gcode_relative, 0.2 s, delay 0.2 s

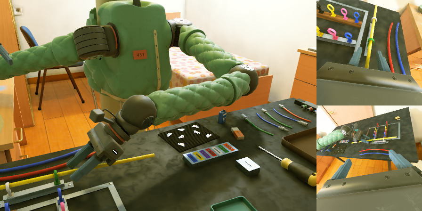R 339 -652 1037, 86 26 -44, 23 -97 -12, 110. L 662 -533 843, -11 -81 -58, -99 14 0, 42. Camera 1208 -663 1260, -75 51 -42, 56 83 1

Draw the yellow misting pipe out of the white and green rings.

T2 G91 G1 X-0.4 Y0.5 Z0.1
